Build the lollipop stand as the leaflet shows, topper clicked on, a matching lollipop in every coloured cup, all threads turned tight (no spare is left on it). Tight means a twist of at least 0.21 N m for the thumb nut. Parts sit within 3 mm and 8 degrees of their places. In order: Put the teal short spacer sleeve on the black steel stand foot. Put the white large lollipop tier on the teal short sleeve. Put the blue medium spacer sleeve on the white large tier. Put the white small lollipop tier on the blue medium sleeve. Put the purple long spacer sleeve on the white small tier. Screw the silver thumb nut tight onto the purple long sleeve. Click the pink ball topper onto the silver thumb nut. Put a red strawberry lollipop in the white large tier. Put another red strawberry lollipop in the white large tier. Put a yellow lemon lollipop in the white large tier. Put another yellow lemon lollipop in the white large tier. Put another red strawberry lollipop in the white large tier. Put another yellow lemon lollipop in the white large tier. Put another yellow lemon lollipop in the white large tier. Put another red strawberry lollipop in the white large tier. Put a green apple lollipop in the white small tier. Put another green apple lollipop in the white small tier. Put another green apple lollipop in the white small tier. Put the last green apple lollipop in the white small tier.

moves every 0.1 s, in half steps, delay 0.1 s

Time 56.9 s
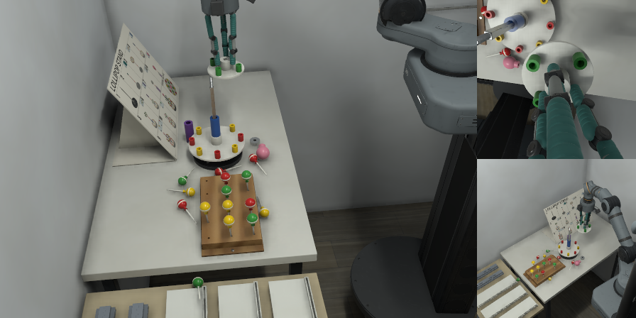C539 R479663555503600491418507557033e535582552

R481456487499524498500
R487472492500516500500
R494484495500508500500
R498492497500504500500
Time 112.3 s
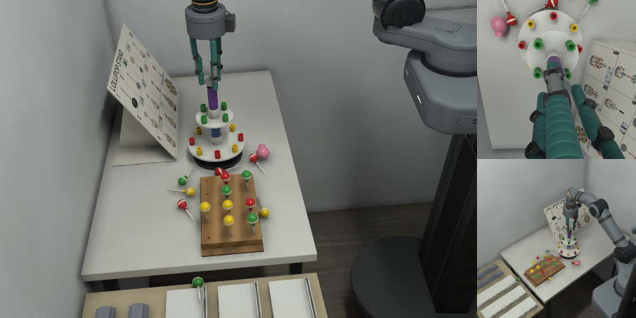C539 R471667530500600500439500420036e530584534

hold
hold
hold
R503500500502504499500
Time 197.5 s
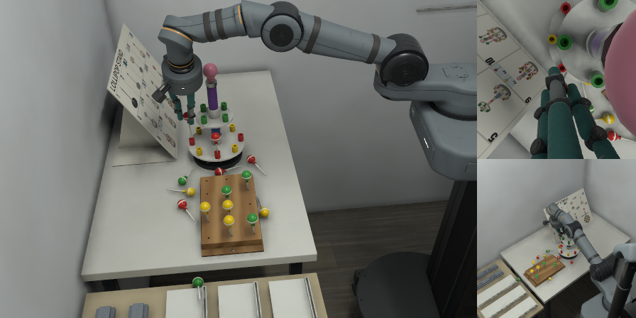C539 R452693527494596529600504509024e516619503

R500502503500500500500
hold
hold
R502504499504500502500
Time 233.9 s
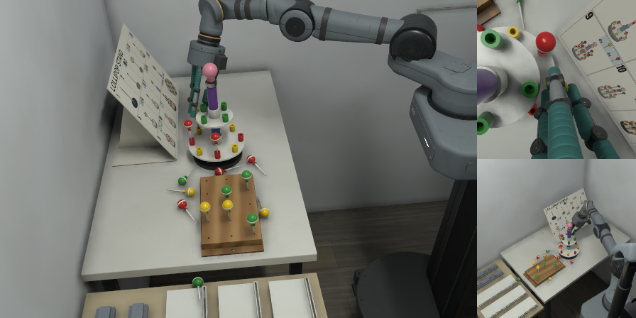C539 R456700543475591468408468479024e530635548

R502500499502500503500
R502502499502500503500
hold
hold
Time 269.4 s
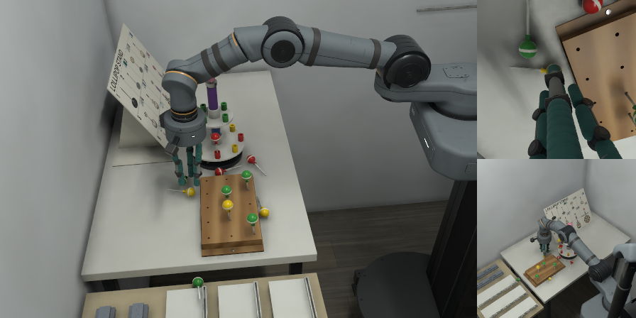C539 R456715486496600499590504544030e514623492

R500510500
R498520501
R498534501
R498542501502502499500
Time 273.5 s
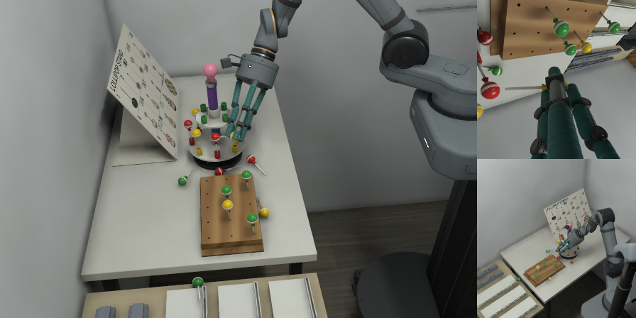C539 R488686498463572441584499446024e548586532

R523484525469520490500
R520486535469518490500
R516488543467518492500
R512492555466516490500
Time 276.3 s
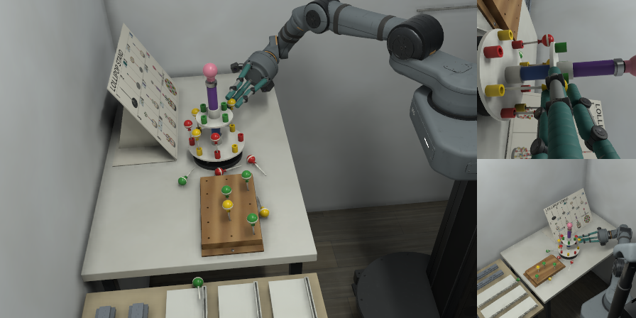C539 R483694547450513415545420461024e551645579

R498512501
R499512498
R499510498
hold
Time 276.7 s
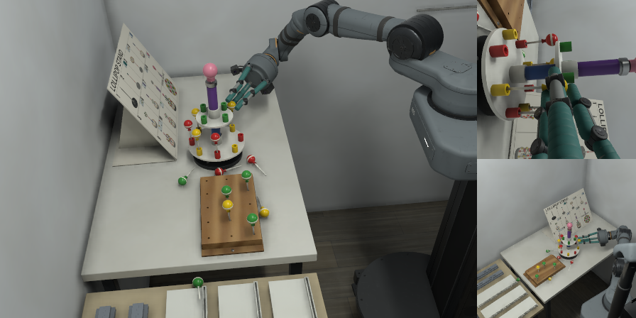C539 R483696547450513415545420461024e551647579

R499502498
hold
hold
R499508498502500499500
R499514498502500496500
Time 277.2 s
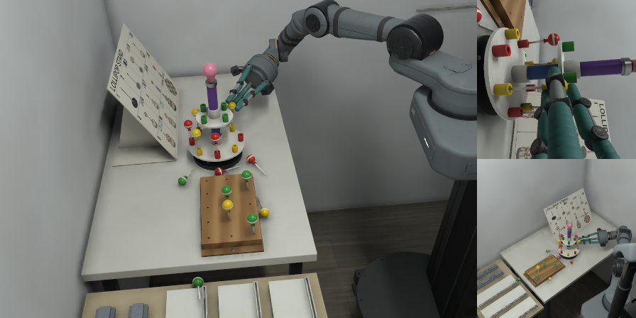C539 R483697547450514415545420460024e551648579

R499516498504500495500
R500514500
hold
R501502502502500499500
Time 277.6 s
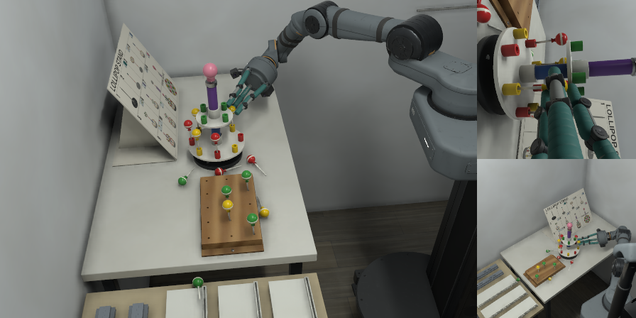C539 R483700546450517415543420459024e550648578

R501502502502500499500
hold
R501502502500500500510
R501502502500500500506
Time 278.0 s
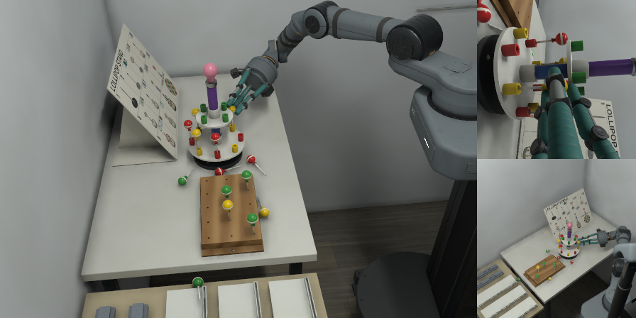C539 R483700546450517415543420459024e550648578

hold
hold
hold
hold
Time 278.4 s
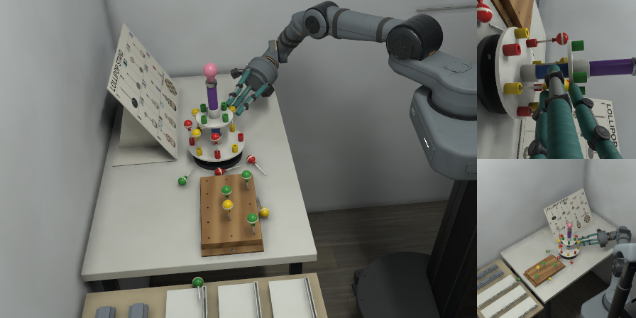C539 R483700547450517415543420459031e550649578

hold
R503498505
R508496514502500499500
R515494524
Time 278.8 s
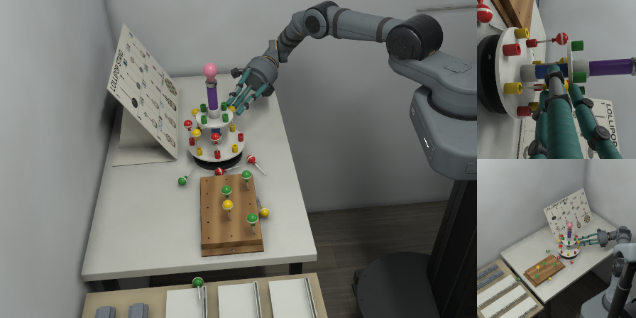C539 R483700547450517415543420458031e550649578

R523494528507500500506
R530496518517498500500
R534496500529496499500
R534496478536494499500
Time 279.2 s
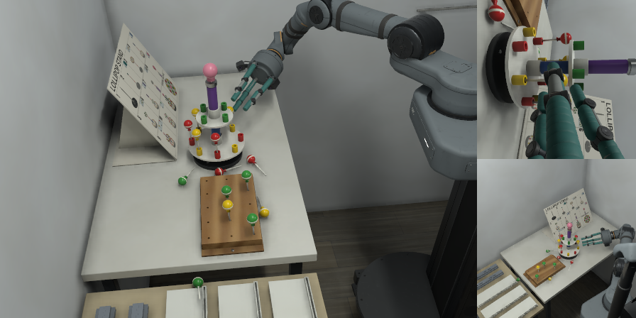C539 R489699552451525417543424452037e553643581

R532496462538492498500
R531496446539488497500
R528494433539488497500
R522492418538486495500e493396424
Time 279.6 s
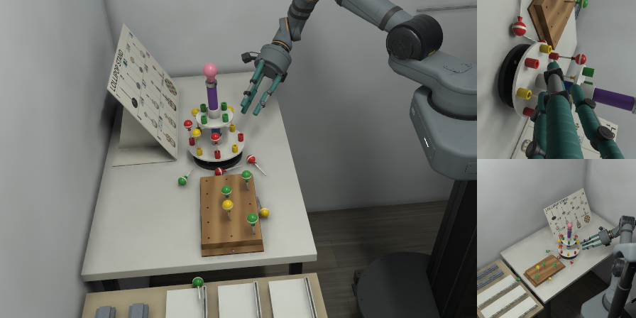C539 R496699543455548425545440434037e553618576

R518492408538486495500
R513492405538486495500
R505494400537484493500
R496498402536484492500
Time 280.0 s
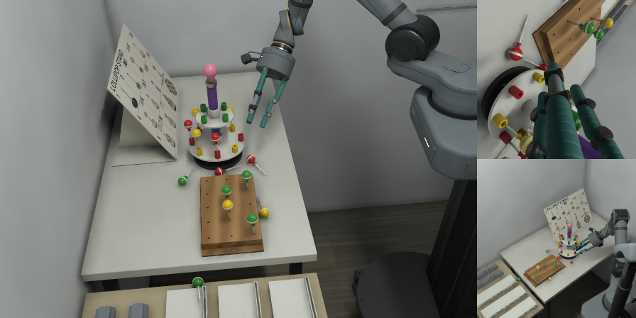C539 R499697524463569438550459424037e551597557

R491500408534484493500
R487500413534482493500
R483500414535482490500
R477502413535482490500
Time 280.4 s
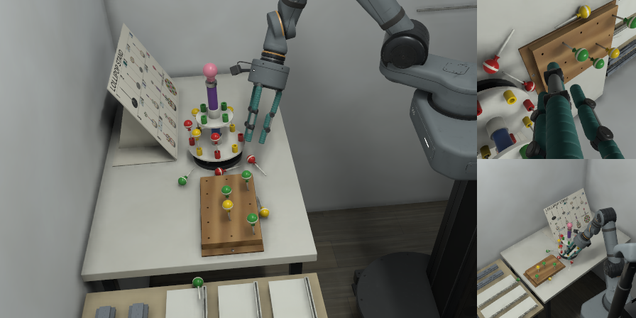C539 R498697504474585454558476422037e548586533

R475502413535482490500
R473502414533482488500
R472502412533482488500
R471504410532482487500
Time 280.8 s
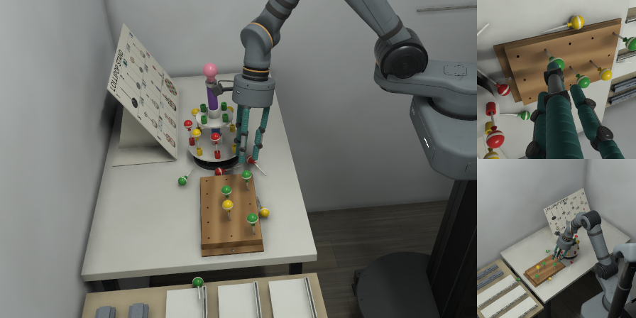C539 R492697485486596474567489426037e543583508

R469504412534482486500
R469506414534482486500
R468506417531482485500
R473504431525484487500
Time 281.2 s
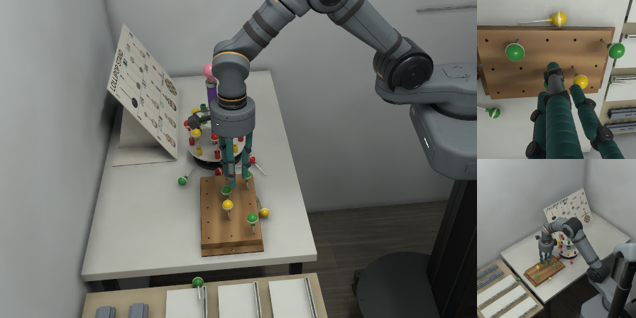C539 R486698466499600496576498435037e535590484

R479504443519488489500
R488502462513492494500
R492502479508494497500
R496500491
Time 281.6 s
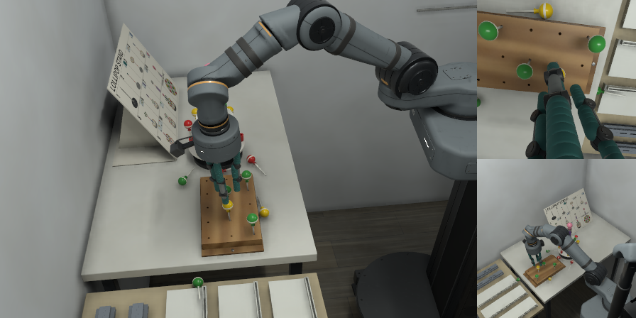C539 R482698455506599509581500442037e528601468

hold
R500502500500500500500
hold
R500500500
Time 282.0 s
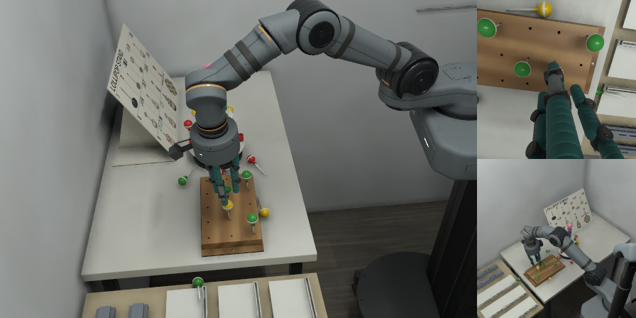C539 R482698454507599510582500442037e527603466

R500500500
R501508502
R500518503
R501532504
R503542505
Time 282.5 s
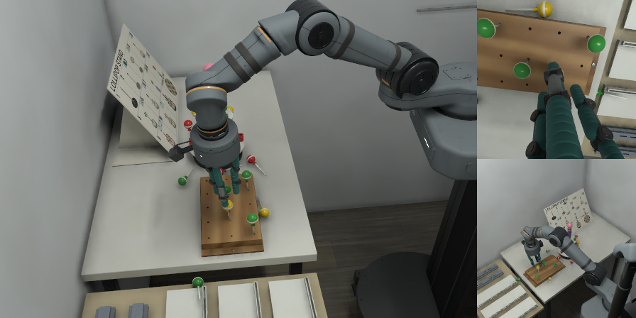C539 R482700454507599510582500442037e527603466

R503542505
R502534503
R501522502
R501512502
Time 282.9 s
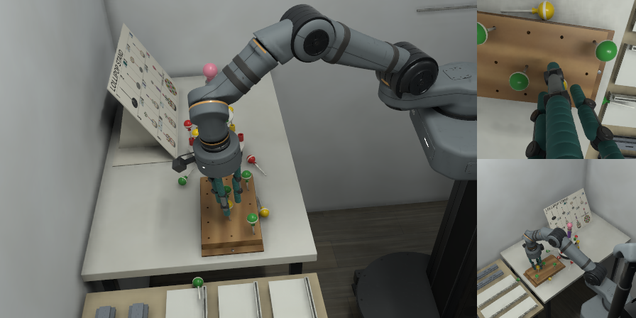C539 R482709455507599510582500442037e525607466

hold
hold
hold
R500500500499500498480
hold
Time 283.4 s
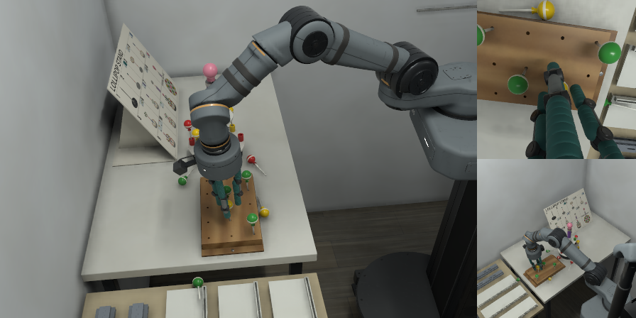C539 R482710455507599510582500442037e525607466

R500500500500500500500
R500500500
hold
hold
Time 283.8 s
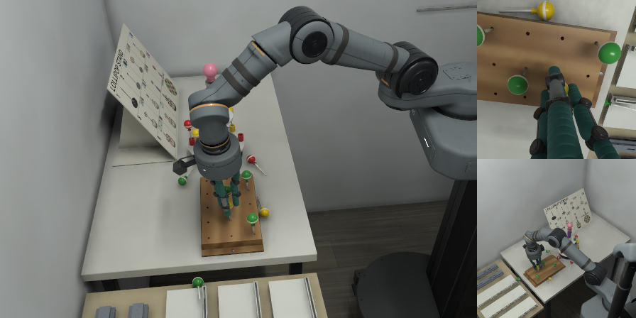C539 R482710455507599510582500442026e525607466

hold
hold
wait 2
R500490500
R500478500
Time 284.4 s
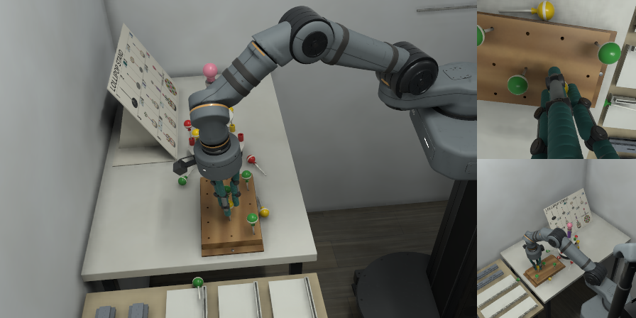C539 R482710455507599510582500442024e525607466

R501458502
R505442507500496500500
R515434528500486500500
R525436553500474500500
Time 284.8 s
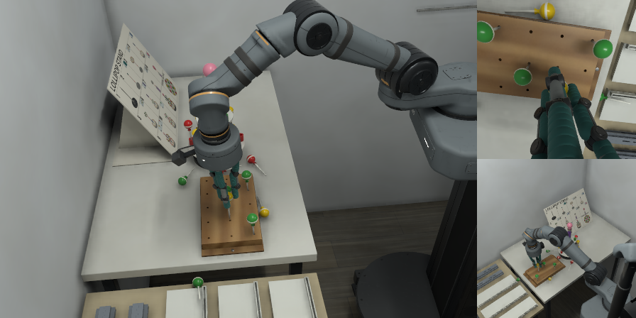C539 R483702456506599509582500443024e527602468

R532444573498466501500
R532452583497464500500
R528462591500462500500
R520472594500462500500
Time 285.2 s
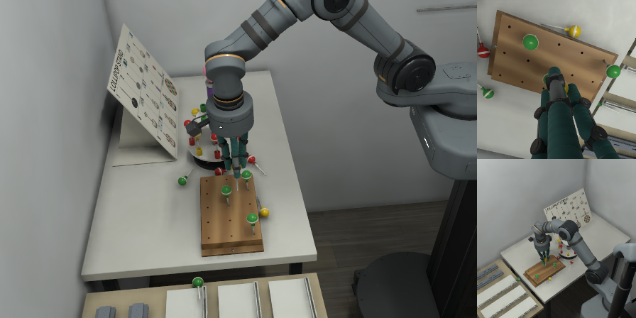C539 R489690470502600509593501464024e537589478

R510484593500462500500
R503494594502462499500
R495506592503460500500
R489514591502462503500
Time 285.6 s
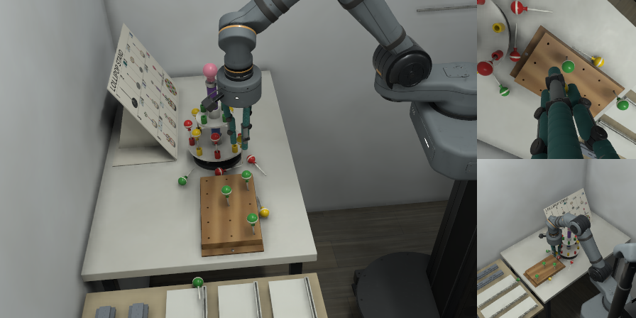C539 R491686490499600509600502492024e542583491

R484520588502462503500
R482526584501464502500
R481526570501470502500
R483522556502476503500
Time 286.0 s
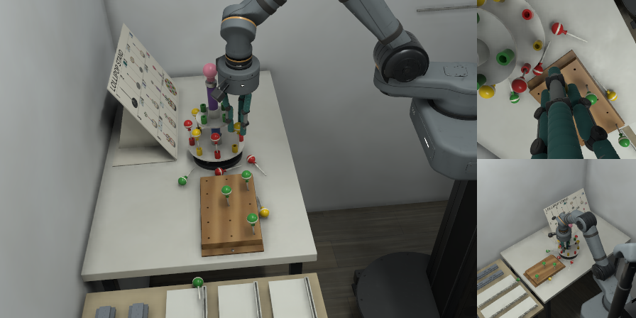C539 R488690509495599509598503520024e541584503

R491516539502482503500
R495510523501488502500
R498504511
hold
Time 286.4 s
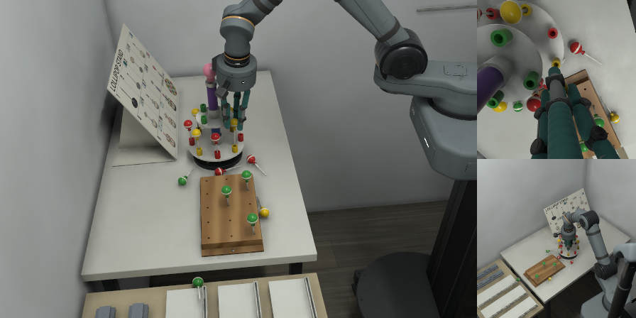C539 R486694518492599509594505533024e539586509

hold
hold
hold
R500502500503508500500
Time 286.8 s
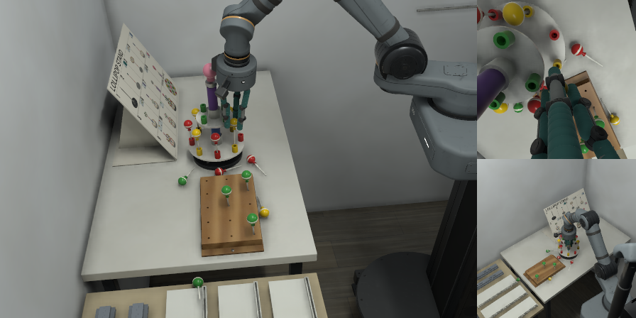C539 R486694518492599509594505534024e539586509

R500502500506514498500
R502504499504512499500
R500506500
R500510500
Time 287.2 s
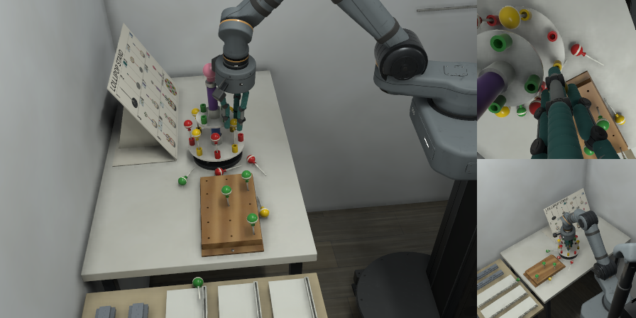C539 R486694518493599512596503527024e538587507

R500512500
R500512500
R500510500
hold
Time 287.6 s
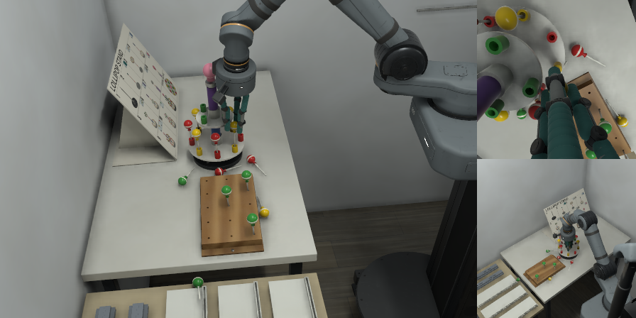C539 R486697518493599512596504527024e537587507

hold
hold
R500508500499500498500
R498516501498500497500
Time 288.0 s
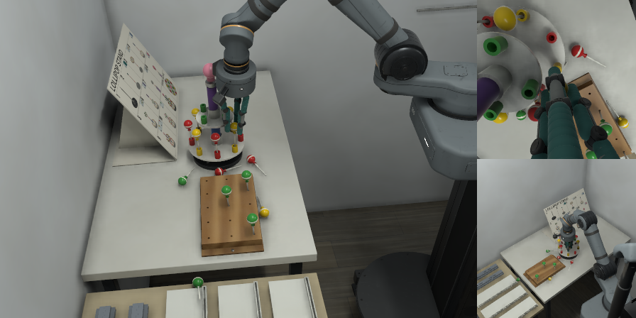C539 R486697518493599512596504527024e537588507

R500518503498500497500
R501514502498500497500
hold
hold
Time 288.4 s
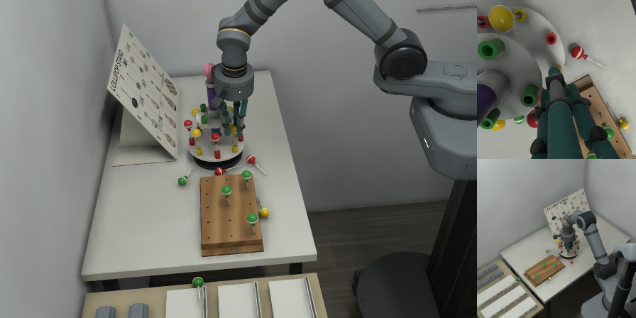C539 R485700519495599511596502527024e535590508

R502502499499500498510
R502502499499500498506
R500502500
hold
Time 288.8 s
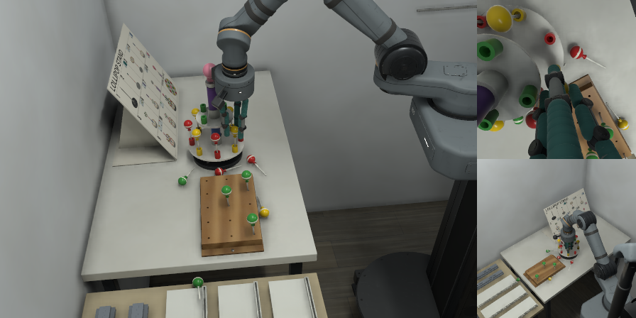C539 R486701518495599510596502527030e535590509

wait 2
R500494500
R500484497
R500472493502500499500
R495462486
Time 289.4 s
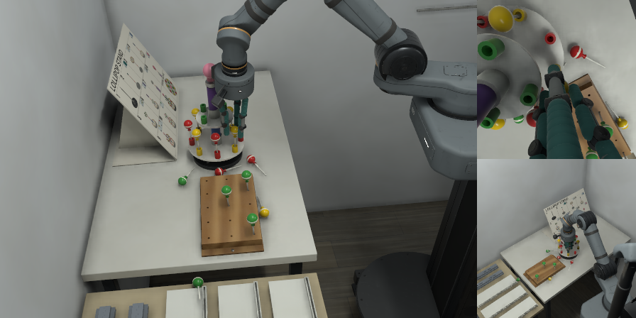C539 R486699518495599510596502527030e535589509

R481458470504502499500
R464458457508506501500
R450462457512508504500
R436470469515510504500
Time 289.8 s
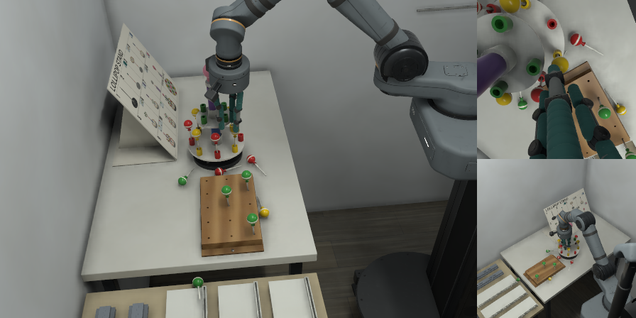C539 R482690513495599513597501525030e536588503

R429480494515512504500
R426490516516512506500
R427502539516510506500
R432510553516510506500
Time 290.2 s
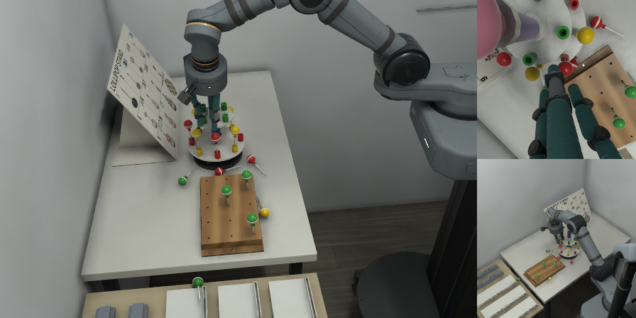C539 R465685511494596526599502517030e525600495

R445516557513508505500
R458518547511506505500
R472514533508502504500
R482508520505502504500
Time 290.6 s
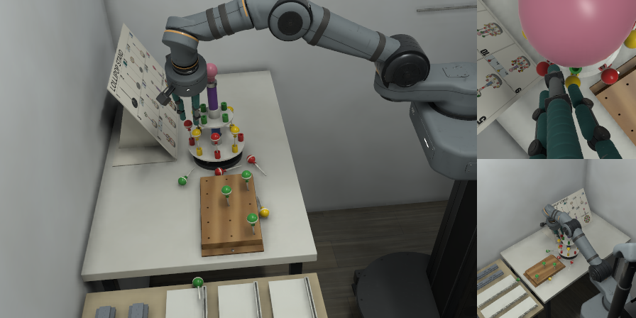C539 R456688521494594534599502511030e518611497

hold
hold
hold
R498510504
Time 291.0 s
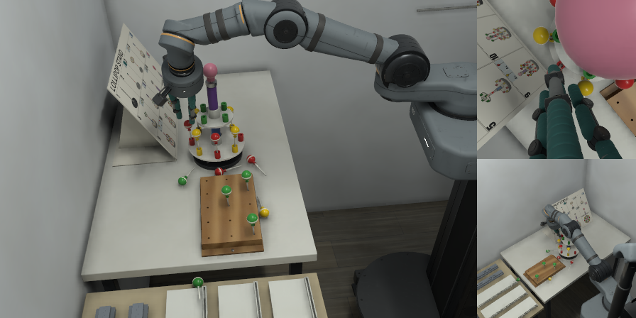C539 R453689523493593536599504510030e517614497

R496520508
R495532513
R496538515
R498536514
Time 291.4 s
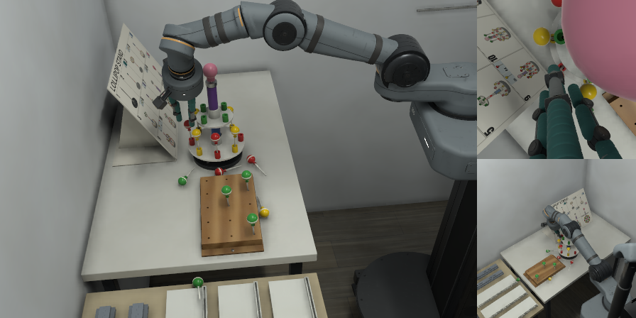C539 R453693525493593536599504510030e516616498

R498530511501498502500
R497520507
R498510504
R498504501
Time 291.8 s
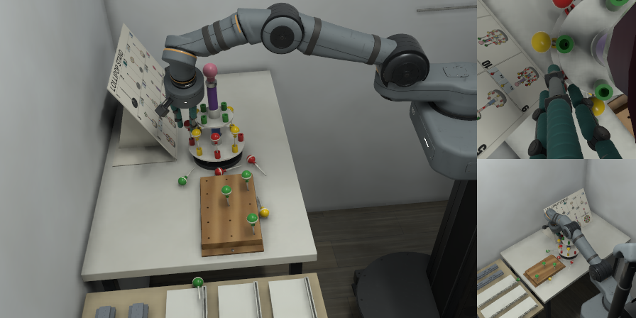C539 R452700527492593536599504511030e516619500

hold
hold
R500500500
R500500500500500500486
hold
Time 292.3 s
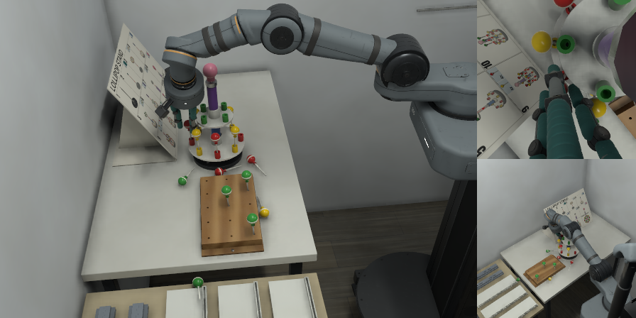C539 R452700527492593536599504511030e515619500

hold
hold
hold
hold
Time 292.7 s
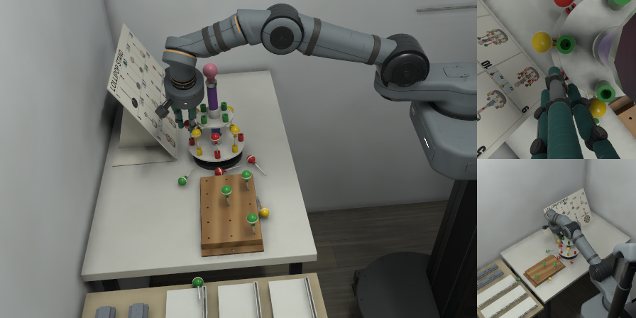C539 R452700527492593536599504511024e515619500

hold
R501498502497500502500
R502498503495500503500
R502498503493500505500
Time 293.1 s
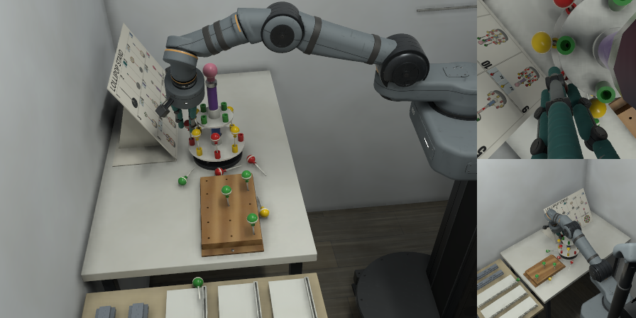C539 R452700528491593535599506511024e516617501

R502500503492500506500
hold
R500500500
R497502500
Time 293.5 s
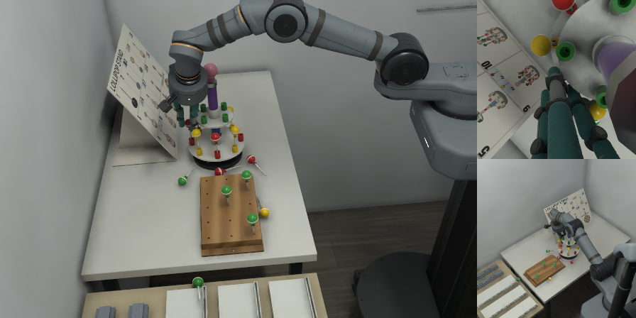C539 R453700528488594531599509511024e518614503

hold
hold
R500500500500500500510
R500500500500500500506
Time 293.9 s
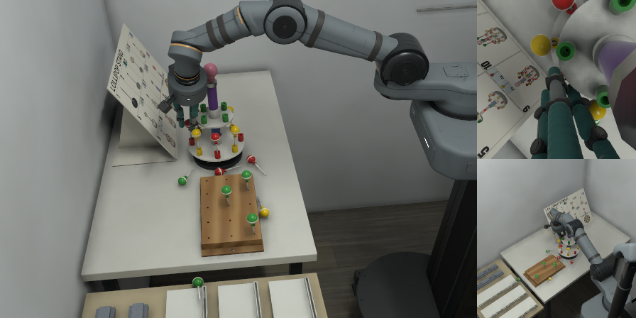C539 R453700528489594531599508511024e517614503

hold
hold
hold
hold
